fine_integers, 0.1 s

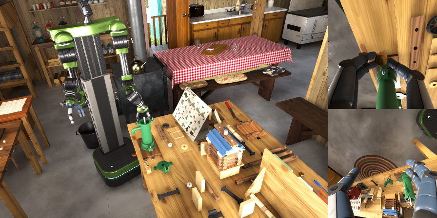R 524 -369 370, 29 0 -96, -69 69 -21, 106, tips 0 -62 145, 12 61 146, -12 61 146. L 540 98 135, 1 -8 -100, 57 82 -6, 20, tips 0 18 144, 12 -21 146, -12 -18 146. Base. Camera 1888 -594 1190, -70 47 -54, 59 81 -7
52370,-36914,36963,-11265,26362,-1650,10595,0,-6223,14521,1152,6071,14629,-1151,6093,14619,54038,9811,13533,9241,29693,-1101,1980,0,1762,14433,1152,-2082,14612,-1151,-1774,14578,0,0,0

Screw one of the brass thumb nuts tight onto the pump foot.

52290,-36923,36980,-11264,26354,-1649,10598,0,-6288,14507,1152,6078,14622,-1152,6100,14612,59722,6464,14458,6000,29871,-539,509,0,1062,14233,1151,-1199,14337,-1152,-1174,14378,-4,-3,-2
